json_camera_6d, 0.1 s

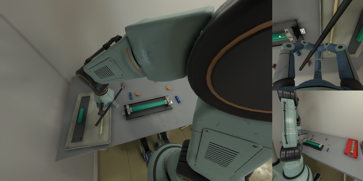R -153 83 519, -1 56 83, -90 -37 24, 6, tips 0 -18 132, 6 4 133, -6 5 132. Base. Head -14 56. Camera 591, 0 -56 -83
{"arm": {"position": [-0.153, 0.083, 0.519], "rotation": [-0.437, 0.743, -0.507, -0.899, -0.368, 0.236], "gripper": 0.006, "thumb": [0.000, -0.018, 0.132], "index": [0.006, 0.004, 0.133], "middle": [-0.006, 0.005, 0.132]}, "base": [0.000, 0.000, 0.000], "head": [-0.246, 0.978]}

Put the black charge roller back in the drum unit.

{"arm": {"position": [-0.108, 0.069, 0.513], "rotation": [-0.573, 0.679, -0.459, -0.820, -0.476, 0.318], "gripper": 0.000, "thumb": [0.000, -0.010, 0.128], "index": [-0.002, -0.001, 0.125], "middle": [0.002, -0.001, 0.125]}, "base": [0.000, 0.000, 0.000], "head": [-0.245, 0.977]}
